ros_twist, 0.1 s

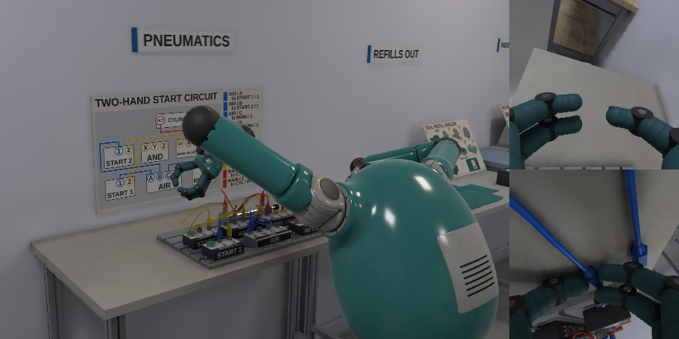R 416 -225 857, -13 63 -77, -96 13 26, 6, tips 0 -13 130, 12 11 131, -12 8 130. L 458 388 1074, 24 78 -57, 93 -2 37, 21, tips 0 20 130, 12 -19 131, -12 -18 130. Base. Camera -800 1150 1489, 75 -62 -24, -63 -77 2

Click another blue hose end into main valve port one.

right_twist: {linear: {x: 0.000, y: 0.000, z: 0.000}, angular: {x: 0.00, y: 0.00, z: 0.00}}
right_gripper: {position: 0.000}
right_thumb: {thumb_x: 0.000, thumb_y: 0.071, thumb_z: -0.039}
right_index: {index_x: 0.000, index_y: -0.059, index_z: -0.041}
right_middle: {middle_x: 0.000, middle_y: -0.051, middle_z: -0.021}
left_twist: {linear: {x: 0.000, y: 0.000, z: 0.000}, angular: {x: 0.00, y: 0.00, z: 0.00}}
left_gripper: {position: 0.021}
left_thumb: {thumb_x: 0.000, thumb_y: 0.000, thumb_z: 0.000}
left_index: {index_x: 0.000, index_y: 0.000, index_z: 0.000}
left_middle: {middle_x: 0.000, middle_y: 0.000, middle_z: 0.000}
cmd_vel: {linear: {x: 0.000, y: 0.000}, angular: {z: 0.00}}
